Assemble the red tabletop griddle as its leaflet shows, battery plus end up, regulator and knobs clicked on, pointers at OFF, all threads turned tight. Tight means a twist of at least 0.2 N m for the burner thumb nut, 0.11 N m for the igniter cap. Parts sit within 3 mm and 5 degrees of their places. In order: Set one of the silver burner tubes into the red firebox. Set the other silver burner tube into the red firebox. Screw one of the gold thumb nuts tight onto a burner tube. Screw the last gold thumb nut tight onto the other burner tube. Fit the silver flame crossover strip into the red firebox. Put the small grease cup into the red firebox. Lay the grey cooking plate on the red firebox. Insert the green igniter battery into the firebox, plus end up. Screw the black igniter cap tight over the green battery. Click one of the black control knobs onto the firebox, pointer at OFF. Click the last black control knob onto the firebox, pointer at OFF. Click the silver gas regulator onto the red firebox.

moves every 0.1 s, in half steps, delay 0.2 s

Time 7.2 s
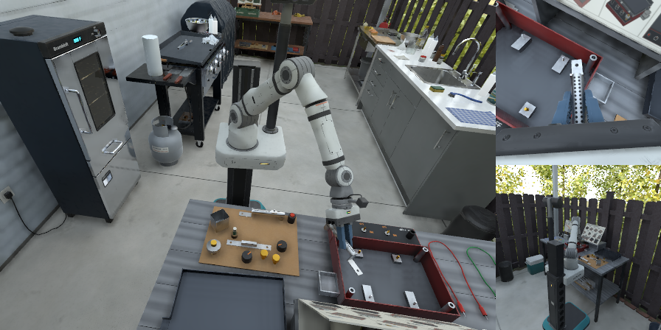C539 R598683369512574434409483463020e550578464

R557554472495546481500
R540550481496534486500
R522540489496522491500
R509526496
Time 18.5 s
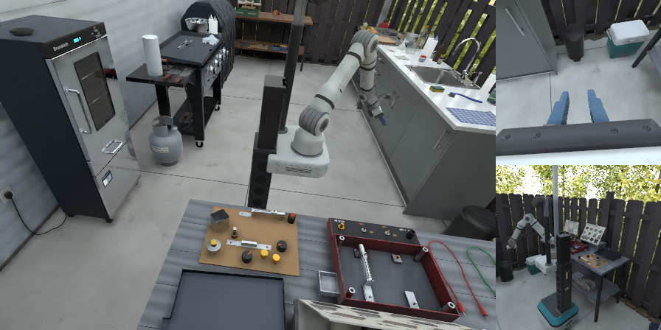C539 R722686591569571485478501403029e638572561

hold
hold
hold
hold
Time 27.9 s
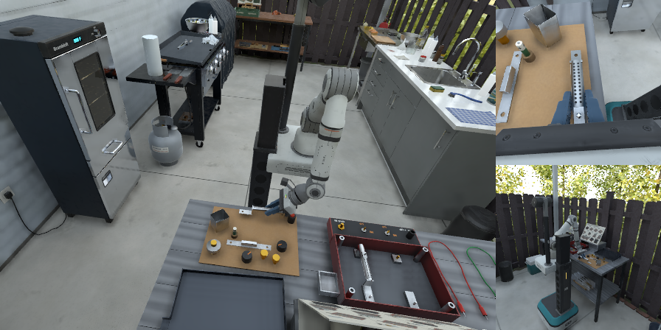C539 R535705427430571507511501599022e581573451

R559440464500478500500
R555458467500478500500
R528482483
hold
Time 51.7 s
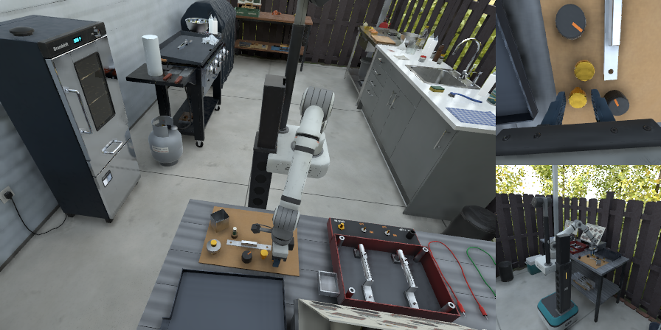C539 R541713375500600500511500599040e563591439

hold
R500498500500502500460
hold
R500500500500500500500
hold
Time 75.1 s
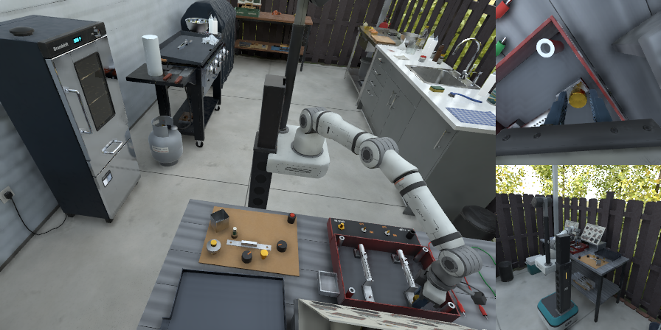C539 R649704338501600499447500415035e620625425

R500500500500384500500
R500500500500384500500
R500500500500382500500
R500500500500382500500
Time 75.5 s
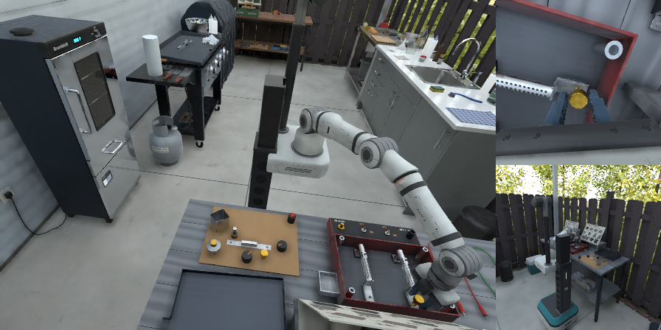C539 R649704338501600499532499405035e620625425

R500498500500382500500
R500498500502382501500
R500500500502382501500
R500502500500382500500
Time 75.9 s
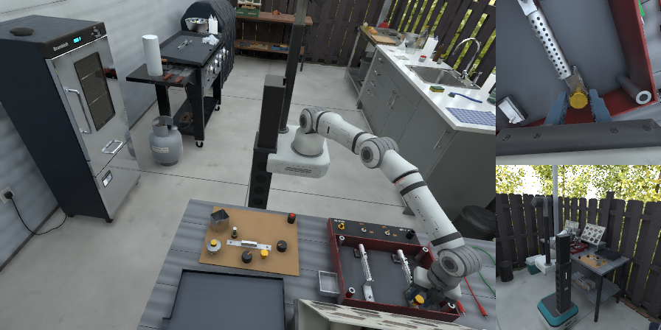C539 R649704338500600499597499476035e620625425

R500498500500384500500
R499498502500384500500
R500500500500382500500
R500500500500386500500
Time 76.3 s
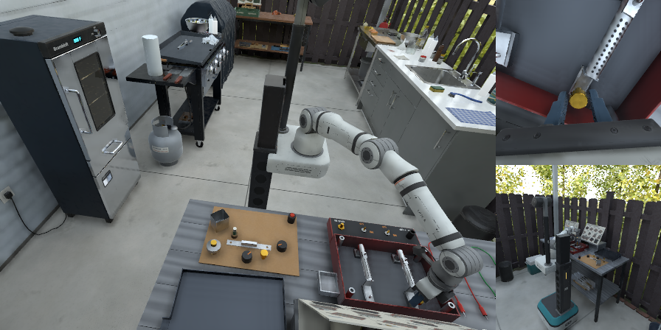C539 R649705338500600500580500559035e620625425

R500500500500406500500
R500500500500432500466
R500500500500464500500
R500500500500492500500
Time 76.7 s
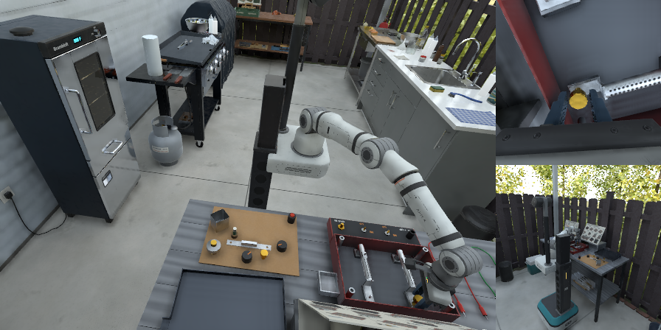C539 R649704338500600499523501597035e620625425

R500498500500524500500
R500498500500550500500
R500498500500580500500
R500498500500602500500
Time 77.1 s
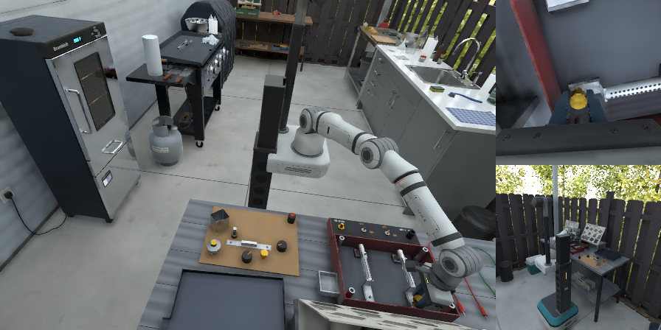C539 R649705338500600499536500593025e620625425

R500498500500612500500
R500498500500614500500
R500498500500614500500
R498498499500612500500
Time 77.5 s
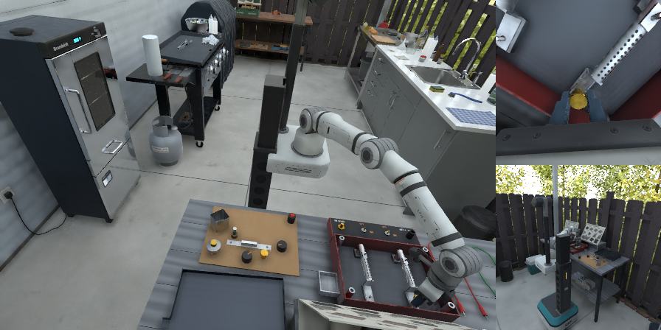C539 R649705338501600500588500548025e620625425

R498500499499612502500
R498500499499614502500
R498500499499614502500
R498500499499614502500
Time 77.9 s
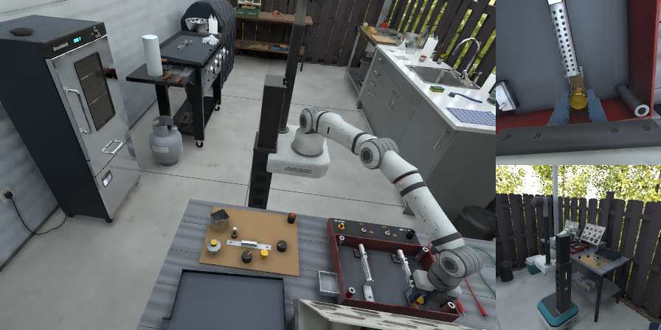C539 R649705338501600500594499466025e620625425

R498500499499614502500
R498500499499614502500
R497500501500614500500
R497500501500610500500
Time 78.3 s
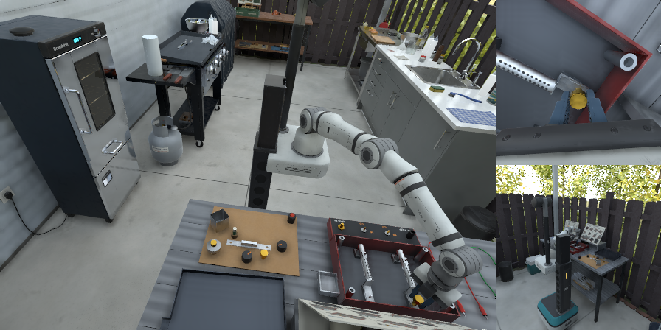C539 R649705338501600499525499403025e620625425

R497500501500590500500
R497500501499566502500
R500500500499542502500
R503500499500524500500
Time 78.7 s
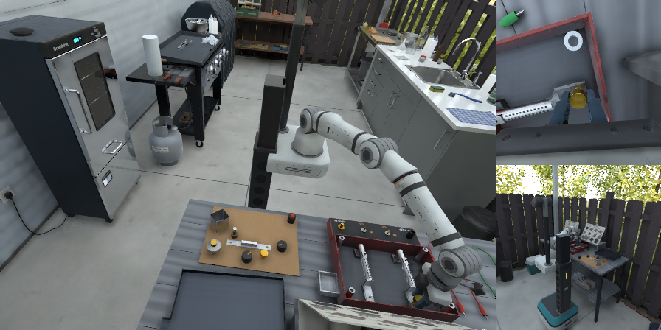C539 R649705338500600499460499408026e620625425

R500500500500516500500
R500500500500514500500
R500500500500514500500
R500500500500512500500
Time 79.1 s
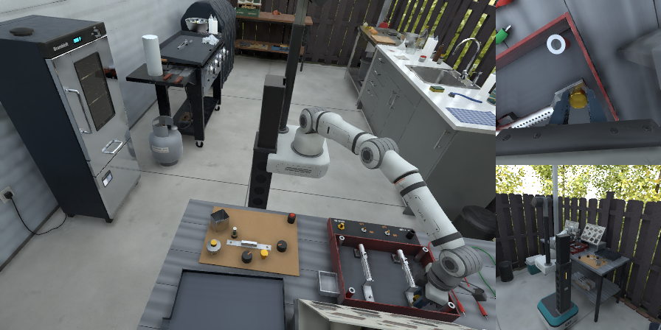C539 R649705338500600499449499414026e621625425

R500500500500508500500
hold
hold
R500500500500502500510
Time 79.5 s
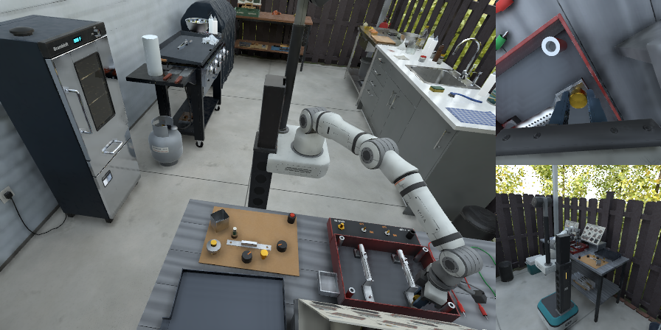C539 R649705338500600499444500417026e621625425

R500500500500502500509
hold
hold
R500494500
R500486500
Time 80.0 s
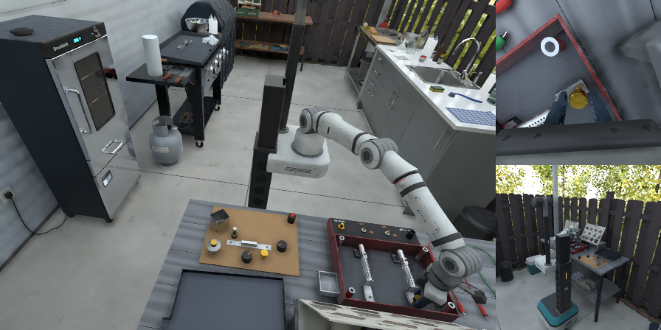C539 R649705338500600500443500418035e621625425

R500470500
R498454499
R489444503500494500506
R475442509502484501500
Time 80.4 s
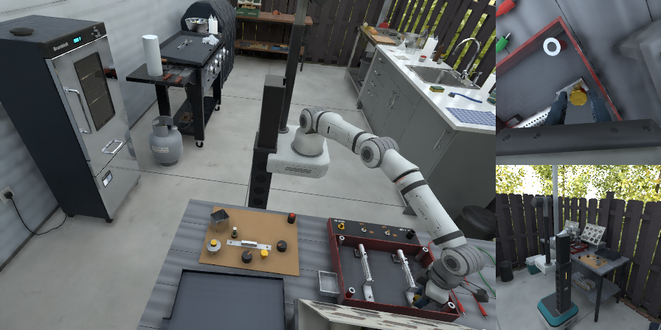C539 R649700338500600500443500418035e620623425

R454450516504472500500
R433464525507456499500
R418476532507446499500
R406486537507440499500
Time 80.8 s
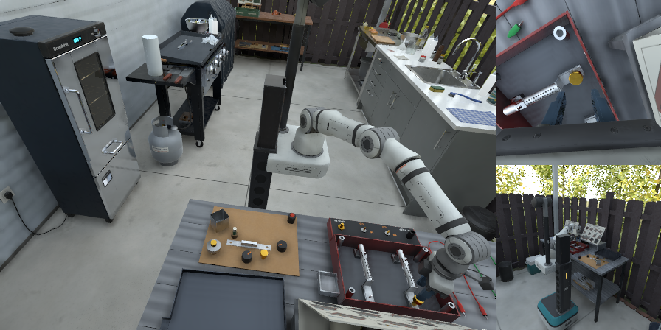C539 R642689341500600501457501410041e615610428

R403496538508438498500
R402504537507436495500
R401506538506434494500
R397506541505434496500
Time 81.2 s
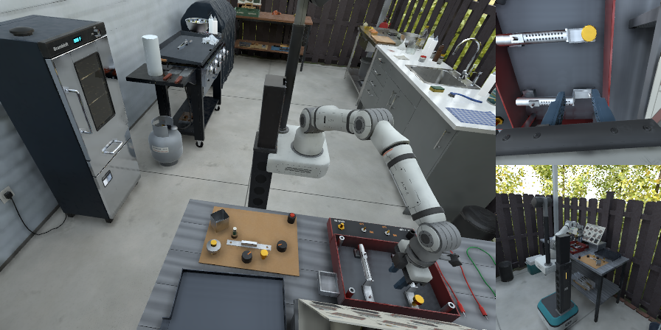C539 R622687348499600506502506400041e604598432

R392508541503432495500
R391508540502430492500
R388508540500430491500
R388508540499430493500
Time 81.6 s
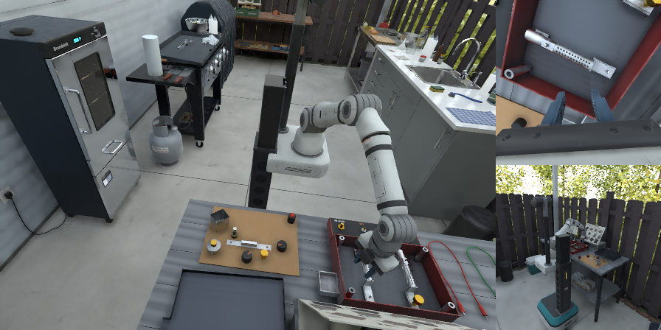C539 R599689357500600508550507414041e592589436

R388508540498432495500
R389508539496432495500
R388510540496432495500
R388510540495432497500
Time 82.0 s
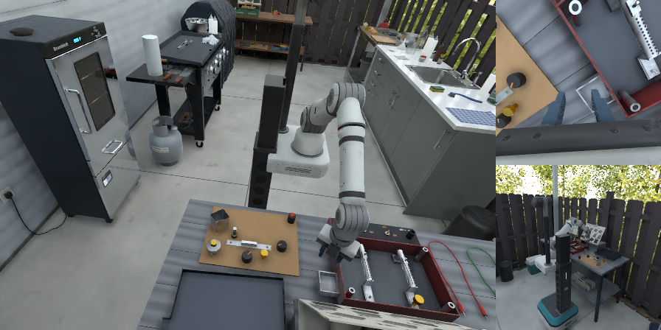C539 R577690364501600507583503445041e583585440

R392514538494432499500
R394518537494434499500
R403522535496440500500
R413526532496448500500
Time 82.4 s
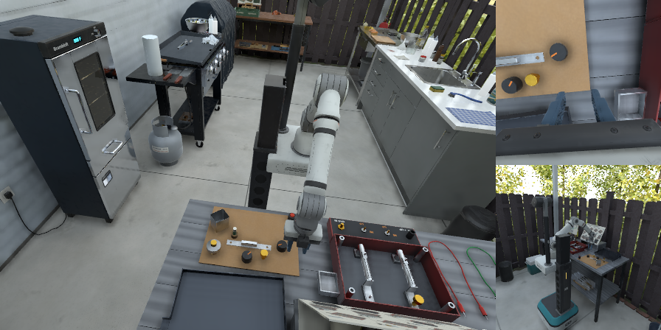C539 R550694374501600503600499499041e568581446

R433522525497458501500
R456516517499472502500
R477508508499486502500
R492504502
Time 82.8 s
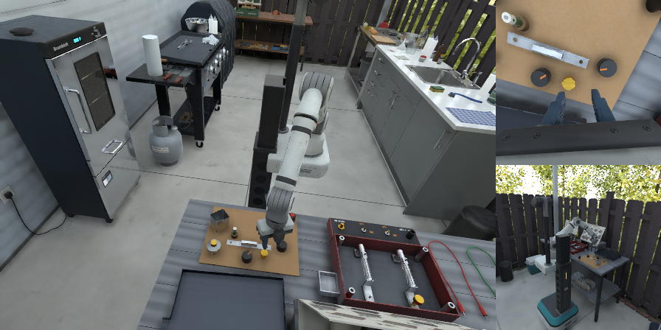C539 R532699380501600500594499534041e560582448

R499500502500498500500
hold
hold
R499504497
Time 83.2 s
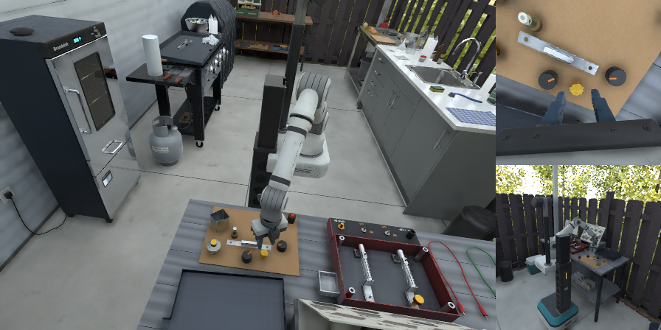C539 R530699381500600500592500538041e559583448

R498512495
R499522493
R500528491499498502500
R499532493
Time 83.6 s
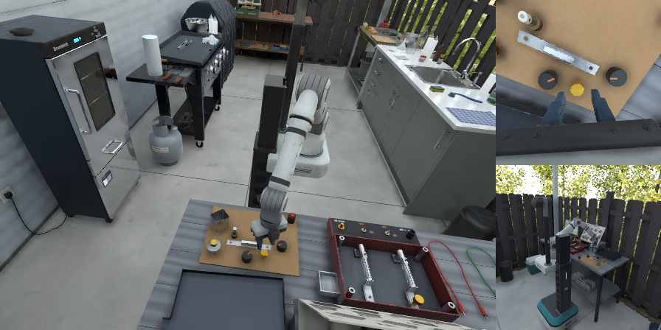C539 R530701380500600500592500538041e559584446

R500534496
R499534497
R500530500
R500522500
